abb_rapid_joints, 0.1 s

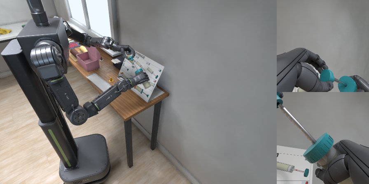R joints 6 17 -25 104 -13 -16 61, 568 -65 1104, 63 56 -54, 72 -17 67, 0, tips 14 30 102, 18 47 103, 4 35 98, -10 41 100, -23 55 91. L joints 34 45 -51 129 11 -42 92, 498 31 1213, 30 -75 -59, -92 -6 -39, 24, tips 13 -20 104, 20 -57 105, 6 -57 105, -9 -36 47, -19 -35 42. Torso joints 929. Base. Camera 283 -918 1725, 21 74 -64, 96 -27 0
T_ROB_R: MoveAbsJ [6.2,16.6,-25.0,103.9,-12.7,-15.5,61.0], vmax, fine, tool0;
T_ROB_R: g_MoveTo 0.0;
T_ROB_R: Set_thumb [13.6,30.3,101.5];
T_ROB_R: Set_index [17.8,47.0,103.5];
T_ROB_R: Set_middle [4.2,34.8,98.4];
T_ROB_R: Set_ring [-10.0,41.2,100.3];
T_ROB_R: Set_little [-23.0,54.6,91.1];
T_ROB_L: MoveAbsJ [33.6,45.0,-50.8,128.5,10.6,-42.0,91.5], vmax, fine, tool0;
T_ROB_L: g_MoveTo 23.8;
T_ROB_L: Set_thumb [13.3,-20.5,104.5];
T_ROB_L: Set_index [19.9,-56.7,105.2];
T_ROB_L: Set_middle [5.9,-57.0,105.4];
T_ROB_L: Set_ring [-8.9,-36.0,46.8];
T_ROB_L: Set_little [-18.6,-35.1,42.4];
Set_torso [928.8];
Set_base [0.0,0.0,0.0];

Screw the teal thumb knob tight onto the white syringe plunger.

T_ROB_R: MoveAbsJ [6.2,16.8,-25.1,104.1,-12.7,-15.8,61.0], vmax, fine, tool0;
T_ROB_R: Set_thumb [14.5,51.6,93.3];
T_ROB_R: Set_index [17.4,38.2,100.7];
T_ROB_R: Set_middle [4.2,33.8,97.9];
T_ROB_R: Set_ring [-9.8,39.7,99.9];
T_ROB_R: Set_little [-22.7,53.4,91.1];
T_ROB_L: MoveAbsJ [33.4,44.1,-51.1,127.9,9.9,-42.2,91.3], vmax, fine, tool0;
T_ROB_L: g_MoveTo 8.7;
T_ROB_L: Set_thumb [14.7,-40.4,98.7];
T_ROB_L: Set_index [19.0,-47.2,102.7];
T_ROB_L: Set_middle [5.5,-47.2,102.0];
T_ROB_L: Set_ring [-9.0,-36.2,46.7];
T_ROB_L: Set_little [-18.3,-35.1,42.3];
Set_base [-0.3,0.1,0.0];
